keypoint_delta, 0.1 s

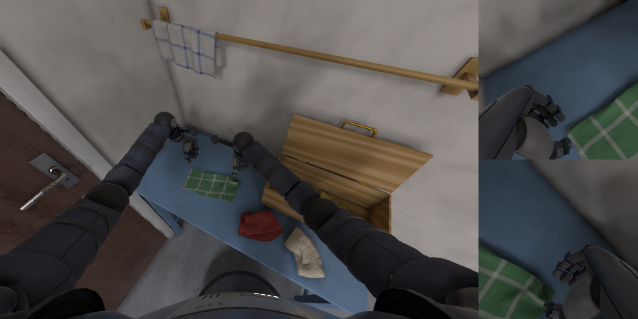R -15 649 442, -19 93 -32, 20 36 91, 36, tips 15 22 124, 21 72 125, 4 73 126, -13 73 122, -27 75 109. L -213 636 502, 0 92 -39, -31 -37 -88, 25, tips 15 -27 124, 21 -67 125, 4 -66 125, -13 -67 121, -27 -69 109. Base. Head 0 52. Camera 720, 0 79 61, 100 0 0

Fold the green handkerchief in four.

R493497485510510512512503523t500500500i500500500m500500500r500500500l500500500 L491482490500508511505505521t500500500i500499500m500500500r500501500l500500500 B500500500
